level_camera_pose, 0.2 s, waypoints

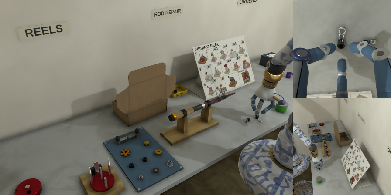R 535 657 975, -4 99 10, -99 -5 11, 28, tips 0 -22 147, 19 11 147, -19 11 147. Base. Camera 703, -1 51 86, 100 1 0
R634664494496599510401495511028t500500500i500500500m500500500 B500500500

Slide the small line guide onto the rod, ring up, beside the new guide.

R634671494497599510402495520016t500507500i494497500m506497500 B500500501
